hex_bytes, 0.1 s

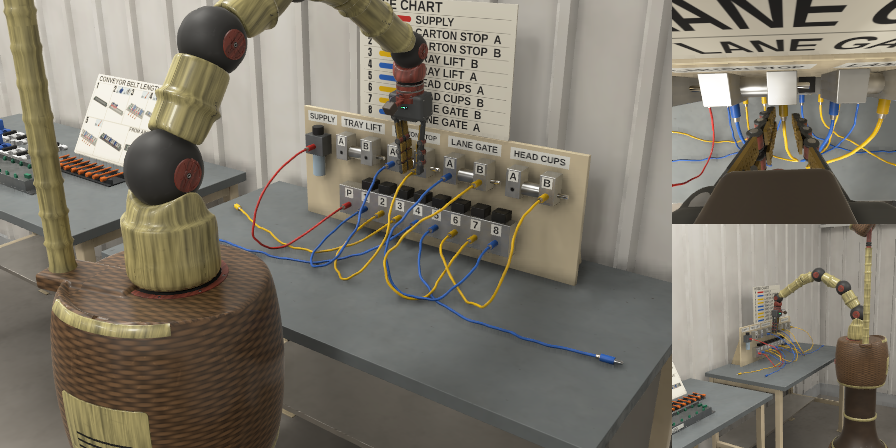R 173 569 1737, 6 99 8, 79 0 -61, 25. Base. Camera 805, -1 38 92, 100 2 0

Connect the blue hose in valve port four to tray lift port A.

73A78979E8068027D6CEA800800800
